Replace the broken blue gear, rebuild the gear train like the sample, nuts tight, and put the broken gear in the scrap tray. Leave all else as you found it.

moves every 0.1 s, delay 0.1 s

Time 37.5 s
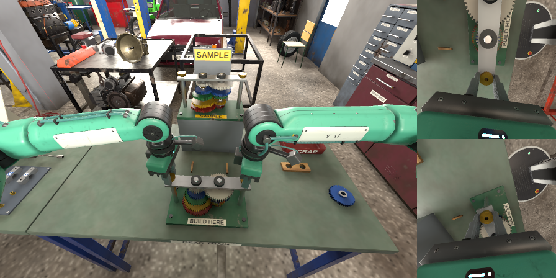C543 R527614322500600500476500403028e620557316 L469613326500600499482499402029e378566313

hold
R500491499 L500491499
R501483499500501500500 L499484499500501500500
R508480498500507500500 L494480498500507500500
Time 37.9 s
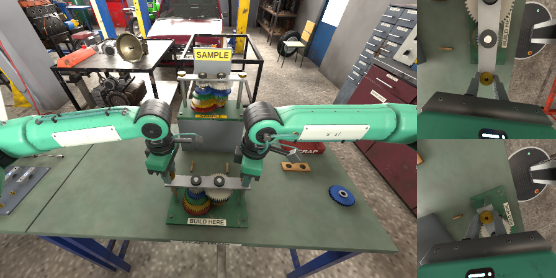C543 R527611322500600500476500403028e620556316 L469611326500600500481500402029e378565313

R517481497500513500500 L486481498500514500500
R529489496500516500500 L475487499500517500500
R538501496500517500500 L467496500500517500500
R537518497500517500500 L465510500500517500500
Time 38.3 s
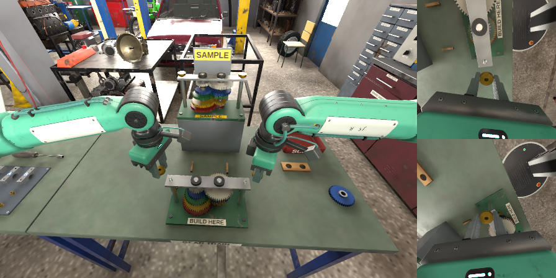C543 R537606321500600500457500410028e627553310 L461605326500600500462500408029e373562309

R532532497500517500500 L468523500500517500500
R525540498500516499500 L474533500500517500500e480512478
R520543499500516500500 L479537500500517501500
R517545499500517500500e512516485 L483538500500517500500
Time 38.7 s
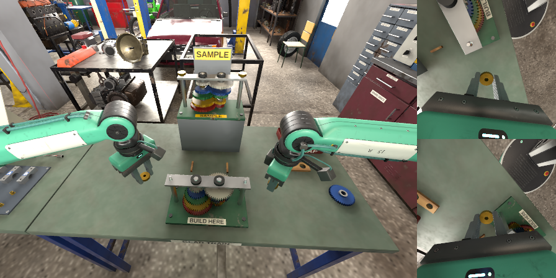C543 R549619320500600500436500423028e639559298 L448615326500600499439500421029e361565298

R516545498500517500500e507514488 L486539500501517500500
R514543498501516500500e506517489 L486540499501517500500
R512541498501516500500e505516491 L487540499500517500500
R508536499500517500500e502516495 L489537499500516500500
